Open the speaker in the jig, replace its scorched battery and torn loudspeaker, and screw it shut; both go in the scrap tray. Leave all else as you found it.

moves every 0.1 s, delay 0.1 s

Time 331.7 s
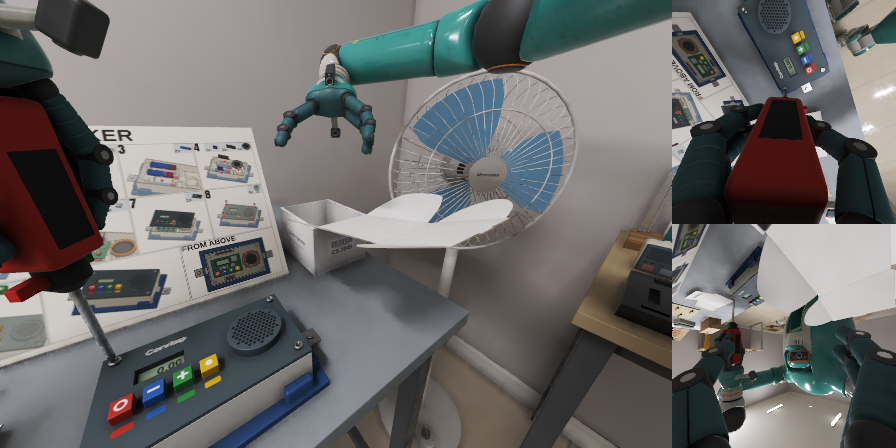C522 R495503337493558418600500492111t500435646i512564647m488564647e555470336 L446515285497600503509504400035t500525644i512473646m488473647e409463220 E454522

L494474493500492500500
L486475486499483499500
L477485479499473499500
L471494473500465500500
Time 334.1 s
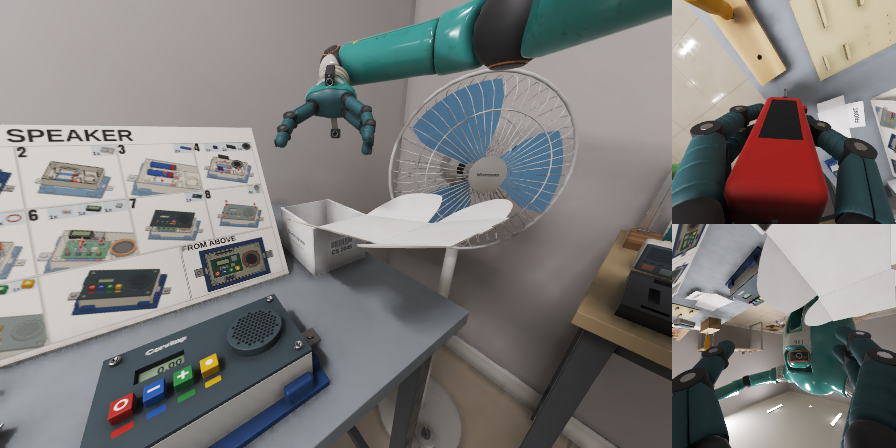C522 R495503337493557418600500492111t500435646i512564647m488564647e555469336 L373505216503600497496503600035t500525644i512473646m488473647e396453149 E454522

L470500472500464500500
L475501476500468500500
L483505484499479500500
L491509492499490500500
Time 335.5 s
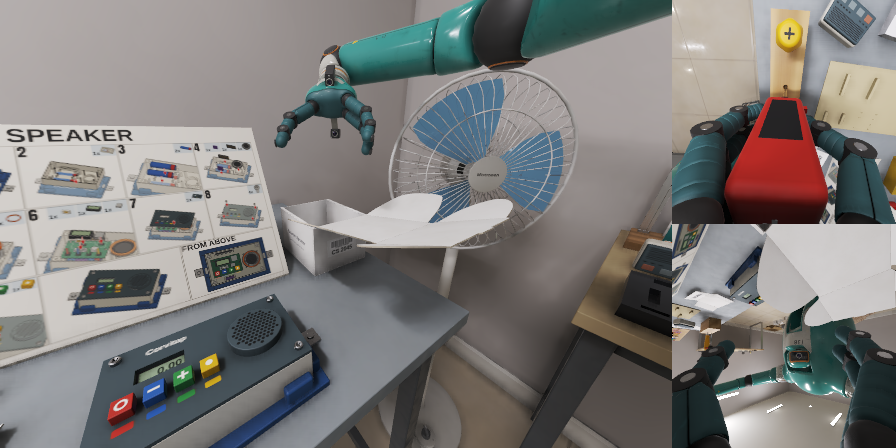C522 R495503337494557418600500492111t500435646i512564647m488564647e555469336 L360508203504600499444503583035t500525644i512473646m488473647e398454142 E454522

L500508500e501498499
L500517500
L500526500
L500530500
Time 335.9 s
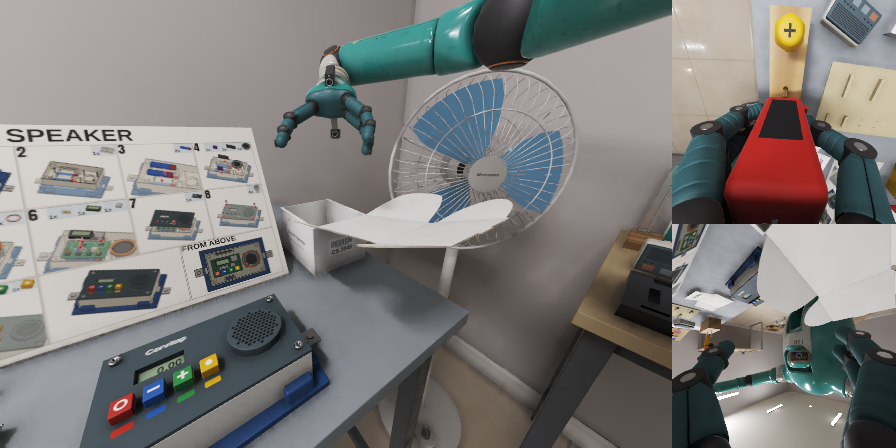C522 R495503337494557418600500492111t500435646i512564647m488564647e555469336 L360513203504600498444503583035t500525644i512473646m488473647e398454142 E454522

L500528500
R500500500 L500522500
L500517500
L500514500
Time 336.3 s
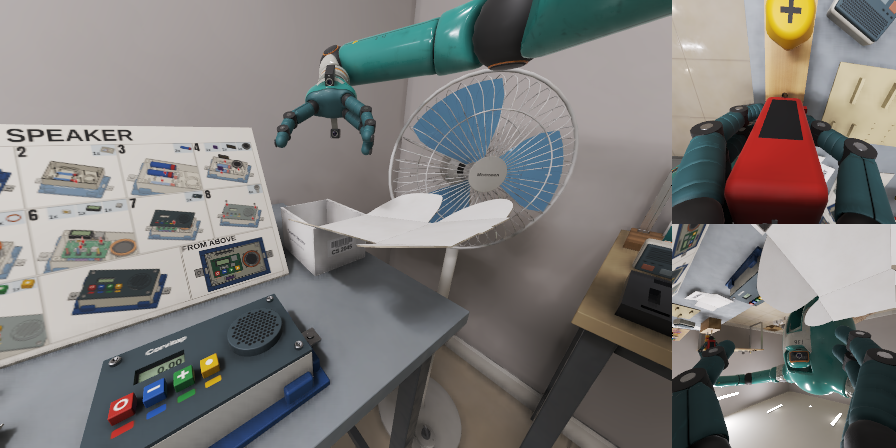C522 R495503337494557418600500492111t500435646i512564647m488564647e555469336 L360524203504600498444503583035t500525644i512473646m488473647e398457142 E454522

L500507500
hold
hold
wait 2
L501501500t500480493i500517495m500517495
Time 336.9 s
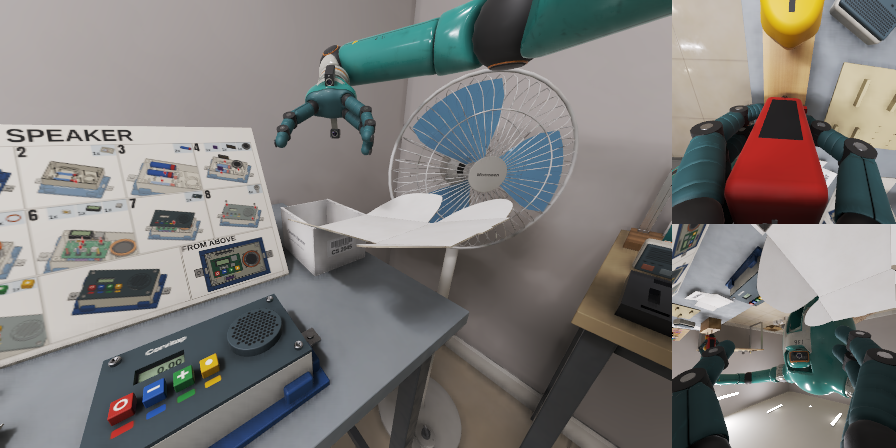C522 R494503337494557418600500492111t500435646i512564647m488564647e555469336 L360527203504600498444503583035t500525644i512473646m488473647e397459142 E454522

Lt500499500i500501500m500501500
L500501500t500501500i500499500m500499500
Lt500502500i500497500m500498500
Lt500503500i500497500m500497500
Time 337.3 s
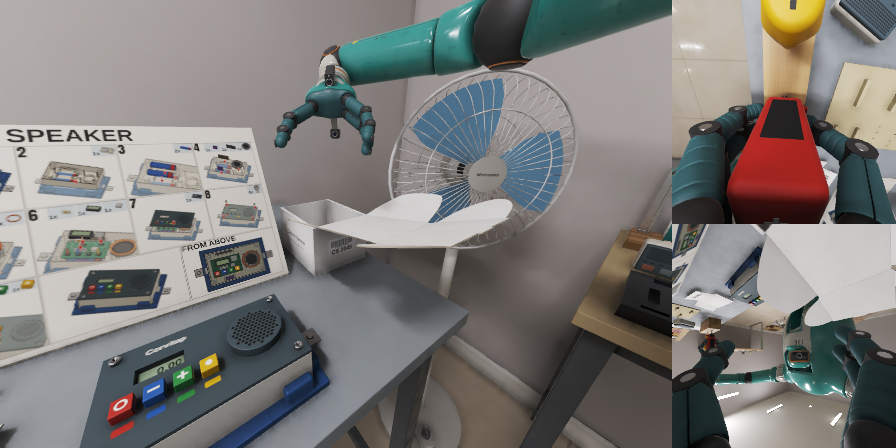C522 R494503337494557418600500492111t500435646i512564647m488564647e555469336 L360528203503600499444503583040t500528645i512471647m488471647e397459142 E454522

L500499500t500508500i500493500m500492500
L500491500t500517501i500485500m500484500
L500479500t500518501i500483500m500483500
L500465500t500513500
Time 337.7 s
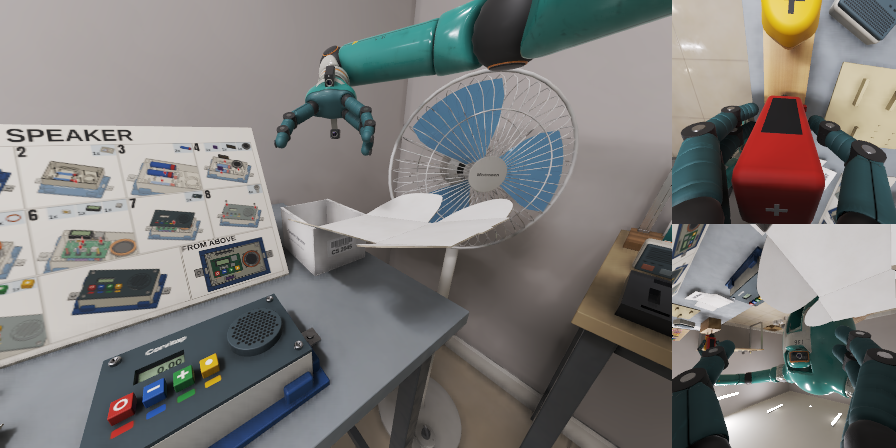C522 R494503337494557418600500492111t500435646i512564647m488564647e555469336 L360525203504600498444503583062t500540646i512461647m488460647e397458142 E454522

L501454499
L501445500i500498500
L504443502
L521459513500500499500
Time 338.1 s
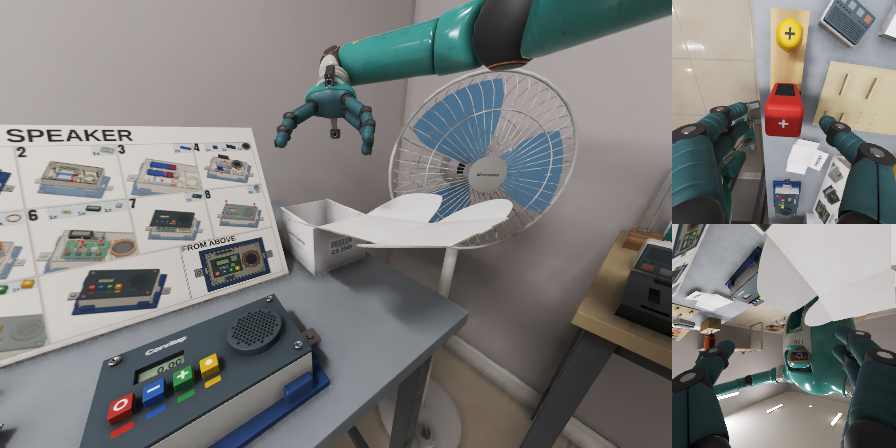C522 R494503337494557418600500492111t500435646i512564647m488564647e555469336 L360504204503600499444503583080t500549645i512452647m488452647e399453142 E454522

L539478523e501490505
L545492527e500492506
L542497525
L532501519
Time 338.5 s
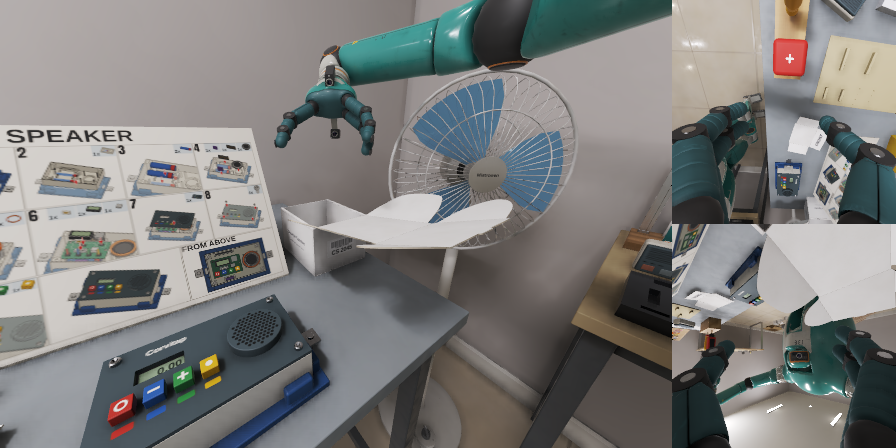C522 R495503337494557418600500492111t500435646i512564647m488564647e555469336 L375496213504600499444503583080t500549645i512452647m488452647e399449144 E454522

L522499513
L511500507
hold
hold
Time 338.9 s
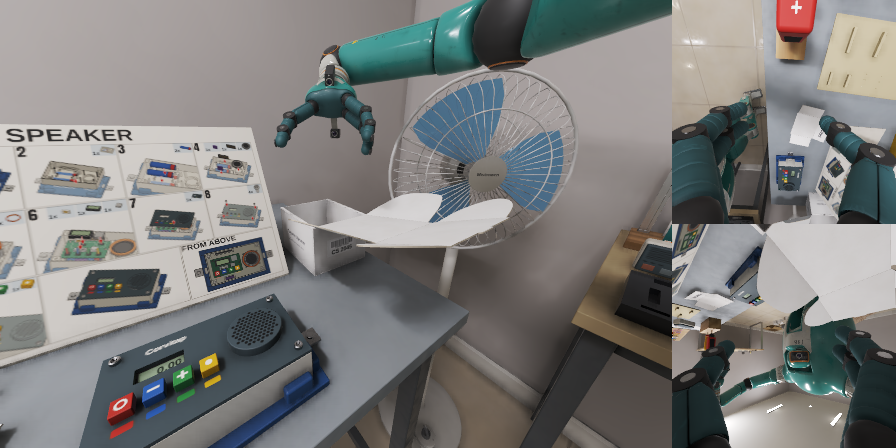C522 R494503337494557418600500492111t500435646i512564647m488564647e555469336 L384496218504600499444503583080t500549645i512452647m488452647e398448147 E454522

hold
hold
hold
L499500499
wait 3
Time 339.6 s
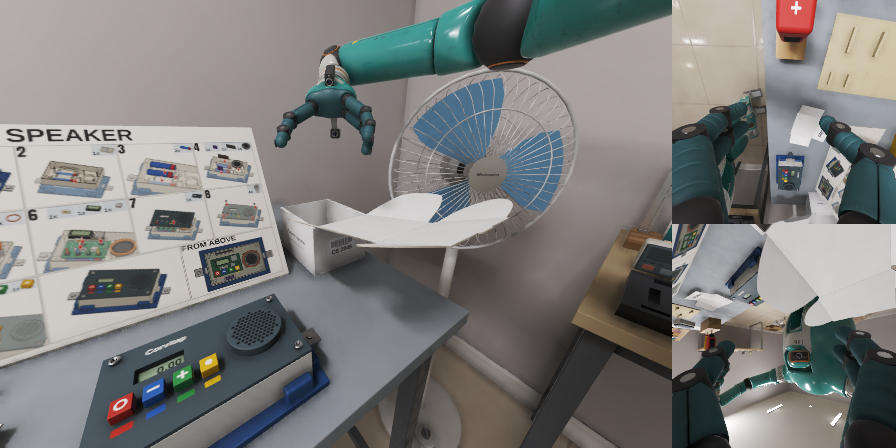C522 R494503337494557418600500492111t500435646i512564647m488564647e555469336 L383496217504600499444503583080t500549645i512452647m488452647e398448147 E454522

hold
hold
hold
hold
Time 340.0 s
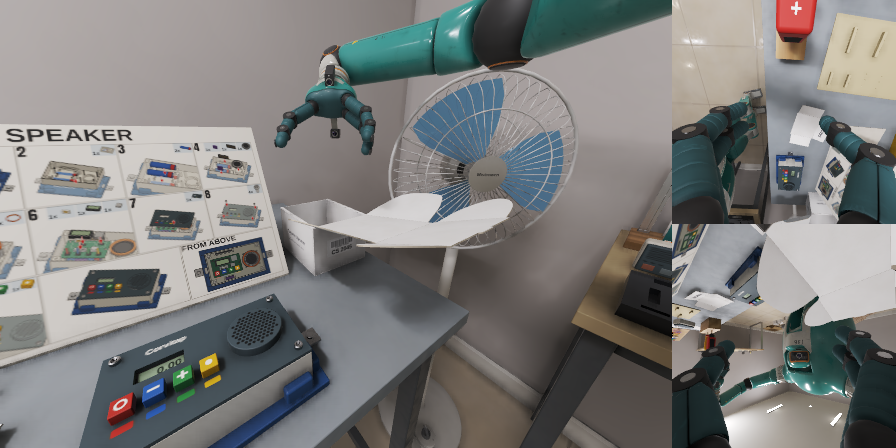C522 R494503337494557418600500492111t500435646i512564647m488564647e555469336 L383496217504600499444503583080t500549645i512452647m488452647e398448147 E454522

hold
hold
hold
hold
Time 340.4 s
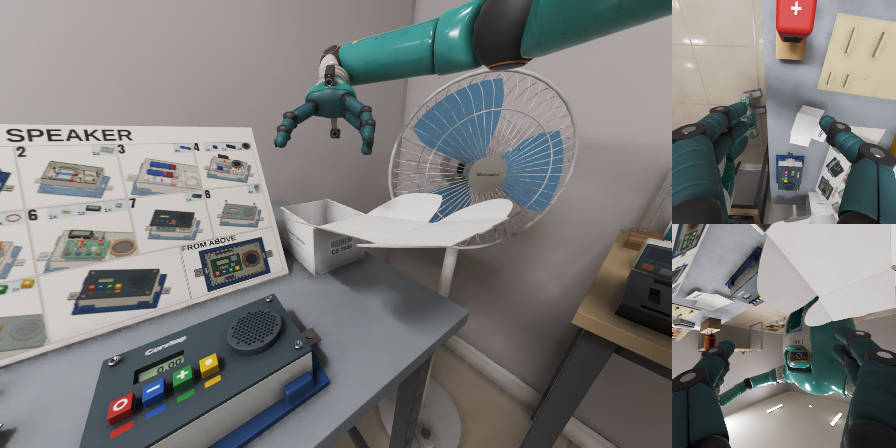C522 R494503337494557418600500492111t500435646i512564647m488564647e555469336 L383496217504600499444503583080t500549645i512452647m488452647e398448147 E454522

done
